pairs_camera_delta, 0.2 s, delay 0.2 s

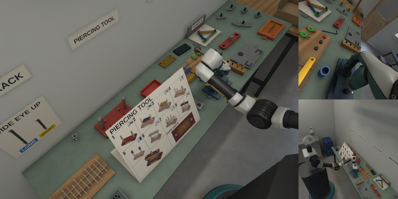R 349 -127 1112, 2 58 82, 78 -52 34, 30, tips 15 25 124, 24 69 125, 6 70 126, -10 40 66, -21 39 59. Base. Camera 917, -2 -58 -82

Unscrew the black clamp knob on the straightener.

position x=+0 y=+0 z=-1 rotation rx=-1.1 ry=-14.3 rz=-20.4 grip=-19 thumb thumb_x=+3 thumb_y=+34 thumb_z=-13 index index_x=-3 index_y=-17 index_z=-5 middle middle_x=+0 middle_y=-16 middle_z=-7 ring ring_x=+0 ring_y=+0 ring_z=-3 little little_x=+0 little_y=+0 little_z=-2 | base forward=+0 left=+0 turn_left=+0.0
